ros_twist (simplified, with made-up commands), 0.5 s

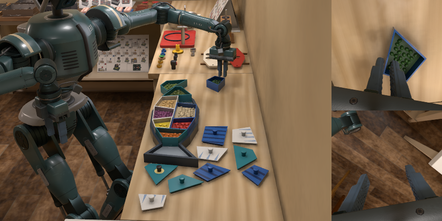R 314 -320 181, 0 0 -100, 98 -18 0, 61. L 387 587 70, 0 0 -100, -99 -15 0, 12. Base. Camera 1282 -1077 847, -53 72 -45, 82 57 -4

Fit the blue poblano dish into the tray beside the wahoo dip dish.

right_twist: {linear: {x: 0.000, y: 0.000, z: 0.000}, angular: {x: 0.00, y: 0.00, z: 0.00}}
right_gripper: {position: 0.061}
left_twist: {linear: {x: -0.002, y: -0.001, z: -0.069}, angular: {x: 0.00, y: 0.00, z: 0.00}}
left_gripper: {position: 0.012}
cmd_vel: {linear: {x: 0.000, y: 0.000}, angular: {z: 0.000}}
